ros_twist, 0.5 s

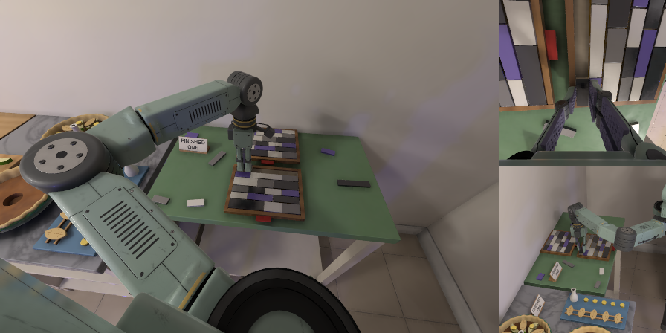R 629 204 845, -8 -2 -100, -96 -26 9, 21. Base. Head 22 48. Camera 229 29 1314, 62 25 -74, 37 -93 0

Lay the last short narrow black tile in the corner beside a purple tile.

twist: {linear: {x: -0.002, y: 0.004, z: -0.014}, angular: {x: 0.00, y: 0.00, z: 0.01}}
gripper: {position: 0.016}
cmd_vel: {linear: {x: 0.000, y: 0.000}, angular: {z: 0.000}}
head: {pan: 0.00, tilt: 0.00}
